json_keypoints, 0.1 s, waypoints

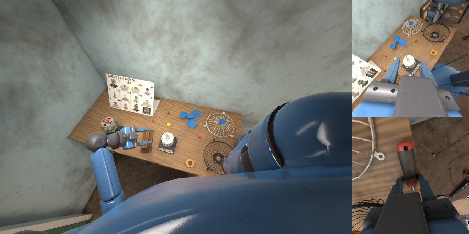R 238 -589 815, 4 -3 -100, -65 -76 0, 45. L 395 19 1155, 12 -78 -62, -95 9 -31, 54. Base. Camera 95 -25 1752, 50 -19 -84, -35 -94 0
{"right": {"points": [233.4, -584.6, 935.0, 259.7, -563.8, 815.3, 217.3, -613.2, 815.1]}, "left": {"points": [380.0, 111.6, 1229.8, 359.7, 22.0, 1144.1, 430.1, 15.0, 1166.9]}, "base": [0.0, 0.0, 0.000]}

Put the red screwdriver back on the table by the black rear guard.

{"right": {"points": [234.1, -584.6, 934.4, 259.3, -563.4, 814.5, 216.9, -612.9, 814.6]}, "left": {"points": [380.2, 111.3, 1230.6, 359.9, 22.4, 1144.2, 430.3, 15.4, 1166.8]}, "base": [-0.2, 0.0, 0.000]}
